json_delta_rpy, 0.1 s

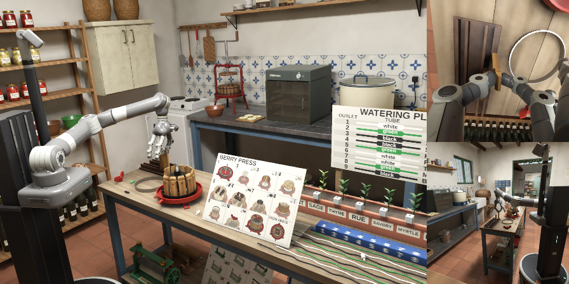R 399 520 163, -2 -5 -100, -35 -94 6, 2, tips 0 -14 174, 30 99 175, 0 11 176, -30 94 176. Base. Camera 1148 -1281 799, -24 92 -30, 97 23 -8

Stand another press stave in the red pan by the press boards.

{"arm": {"position": {"x": -1.1, "y": -20.7, "z": 2.2}, "rotation": {"roll": -0.1, "pitch": 0.0, "yaw": 7.7}, "grip": 0.00}}
